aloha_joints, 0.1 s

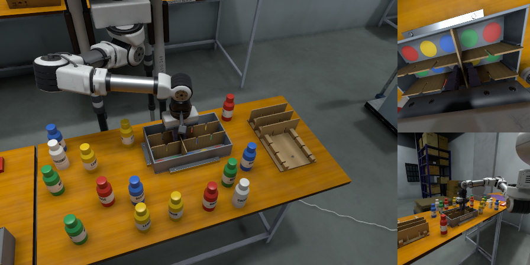R joints 51 107 -84 125 -73 85 75, 614 92 57, 0 0 -100, -1 -100 0, 20. Torso joints 594. Base. Camera 1255 -124 824, -62 28 -73, 34 94 6
[0.889, 1.867, -1.471, 2.184, -1.274, 1.483, 1.310, 0.18, 0.594, 0.000, 0.000, 0.000]

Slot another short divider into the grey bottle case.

[0.893, 1.879, -1.447, 2.176, -1.250, 1.498, 1.304, 0.18, 0.594, 0.000, 0.000, 0.000]
